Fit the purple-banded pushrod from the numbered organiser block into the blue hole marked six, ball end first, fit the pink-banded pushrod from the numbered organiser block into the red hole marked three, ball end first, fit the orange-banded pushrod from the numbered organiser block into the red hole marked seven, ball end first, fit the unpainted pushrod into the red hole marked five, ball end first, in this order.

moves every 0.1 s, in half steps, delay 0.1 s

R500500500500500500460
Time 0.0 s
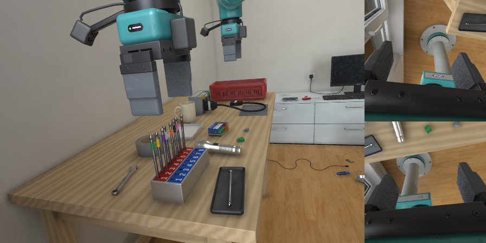C517 R542517474500600500536500593094 L491519334500600501536499593094

R495502493501500503460
R489506480502500504460
R476514461503500506460
R465520445504500509460
R457524431505500512460
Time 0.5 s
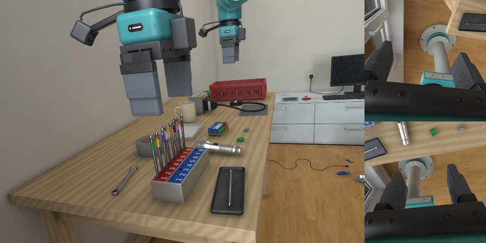C517 R539519468496600502537500593060 L491519334500600501536499593094

R453526422505500515460
R449526420506500517467
R448528417506500517500
R450528418504502516500
R448528417504502516500
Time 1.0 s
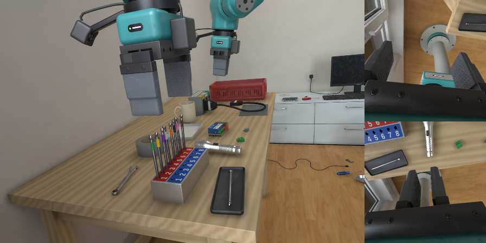C517 R525527447482598508537499593015 L491519334500600501536499593094

R447528419507500516500
R449526420507500516500
R448526417506500517500
R450528418504500516500
R452530419504500516500
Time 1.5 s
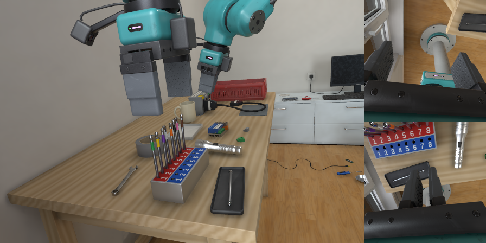C517 R511534424469594513538499593013 L491519334500600501536499593094

R451532421506500517500
R452536426507500516500
R458542437505500515500
R468538452505500512500
R480530470502500508500
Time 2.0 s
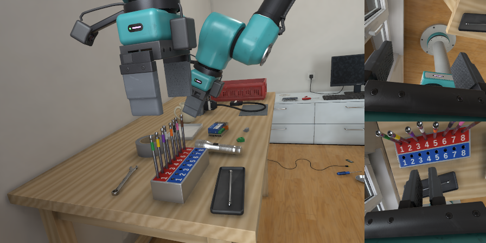C517 R499544405456588518538499593013 L491519334500600501536499593094

R488518484
hold
hold
hold
R499502502
R492512502502500501500
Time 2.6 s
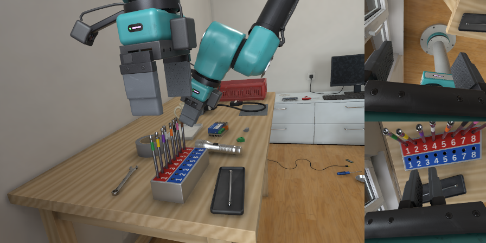C517 R497547402454587519538500593013 L491519334500600501536499593094

R484526504
R474542508
R470552513
R467556513
R469558514
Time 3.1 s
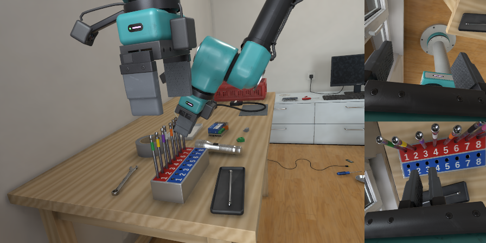C517 R492555404454587520538499592013 L491519334500600501536499593094

R467554513
R467546513
R469526510
R474512508
R486504504
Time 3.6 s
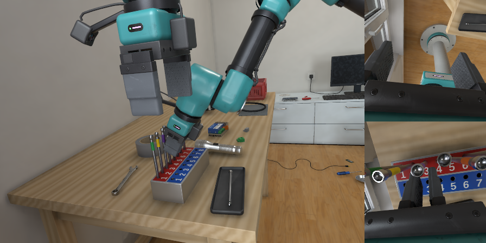C517 R483568407454587520538499593013 L491519334500600501536499593094

R495500501
hold
hold
R500500500499500502486
hold
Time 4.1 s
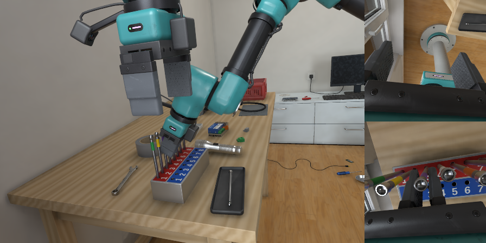C517 R481568408454586520538499593013 L491519334500600501536499593094

hold
hold
hold
R500490500
R500476500
